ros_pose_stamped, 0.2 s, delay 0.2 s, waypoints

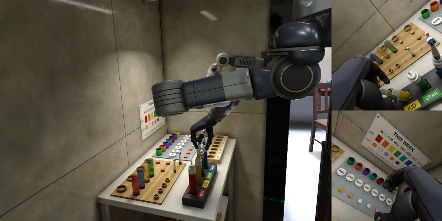R 440 -420 304, 0 0 -100, 100 -1 0, 50, tips 15 15 124, 23 79 125, 7 79 125, -10 40 66, -21 39 60. L 356 -22 187, 1 2 -100, -100 3 -1, 14, tips 15 -26 125, 15 -67 125, 7 -43 74, -10 -40 65, -22 -39 60. Base. Camera 154 843 545, 36 -90 -23, -93 -36 -6
right_pose: {position: {x: 0.4403, y: -0.4196, z: 0.3037}, orientation: {x: -0.712, y: -0.702, z: -0.001, w: 0.001}}
right_gripper: {position: 0.0496}
right_thumb: {thumb_x: 0.0147, thumb_y: 0.0146, thumb_z: 0.1244}
right_index: {index_x: 0.0235, index_y: 0.0794, index_z: 0.1252}
right_middle: {middle_x: 0.0066, middle_y: 0.0791, middle_z: 0.1254}
right_ring: {ring_x: -0.0100, ring_y: 0.0402, ring_z: 0.0660}
right_little: {little_x: -0.0211, little_y: 0.0389, little_z: 0.0596}
left_pose: {position: {x: 0.3557, y: -0.0220, z: 0.1866}, orientation: {x: -0.698, y: 0.716, z: 0.004, w: 0.008}}
left_gripper: {position: 0.0136}
left_thumb: {thumb_x: 0.0153, thumb_y: -0.0264, thumb_z: 0.1246}
left_index: {index_x: 0.0151, index_y: -0.0666, index_z: 0.1255}
left_middle: {middle_x: 0.0065, middle_y: -0.0432, middle_z: 0.0740}
left_ring: {ring_x: -0.0096, ring_y: -0.0401, ring_z: 0.0653}
left_little: {little_x: -0.0216, little_y: -0.0388, little_z: 0.0596}
base: {forward: 0.0000, left: 0.0000, turn_left: 0.000}

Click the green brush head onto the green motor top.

right_pose: {position: {x: 0.4410, y: -0.4195, z: 0.3043}, orientation: {x: -0.712, y: -0.702, z: -0.001, w: 0.002}}
right_gripper: {position: 0.0498}
right_thumb: {thumb_x: 0.0148, thumb_y: 0.0144, thumb_z: 0.1244}
right_middle: {middle_x: 0.0066, middle_y: 0.0792, middle_z: 0.1253}
right_ring: {ring_x: -0.0101, ring_y: 0.0403, ring_z: 0.0654}
right_little: {little_x: -0.0217, little_y: 0.0396, little_z: 0.0588}
left_pose: {position: {x: 0.3968, y: -0.0455, z: 0.2010}, orientation: {x: -0.698, y: 0.716, z: 0.000, w: 0.001}}
left_gripper: {position: 0.0127}
left_thumb: {thumb_x: 0.0153, thumb_y: -0.0273, thumb_z: 0.1246}
left_index: {index_x: 0.0151, index_y: -0.0676, index_z: 0.1255}
left_middle: {middle_x: 0.0065, middle_y: -0.0433, middle_z: 0.0743}
left_ring: {ring_x: -0.0097, ring_y: -0.0399, ring_z: 0.0671}
left_little: {little_x: -0.0215, little_y: -0.0386, little_z: 0.0597}
base: {forward: -0.0002, left: 0.0002, turn_left: 0.000}
